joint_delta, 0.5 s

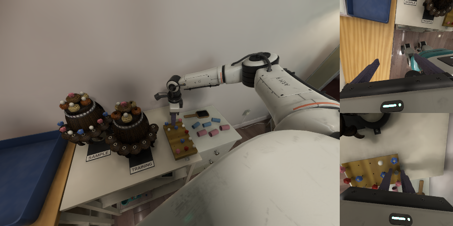R joints 89 49 -113 83 -88 66 -22, 509 -321 65, 1 0 -100, 84 -55 0, 30. L joints 28 138 17 115 -26 106 -150, 208 309 512, 0 0 -100, 0 -100 0, 128. Torso joints 367. Base. Head -34 45. Camera 137 -45 599, 59 -39 -71, -56 -83 0

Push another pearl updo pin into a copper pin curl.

R501500501500501502500470 B500500500
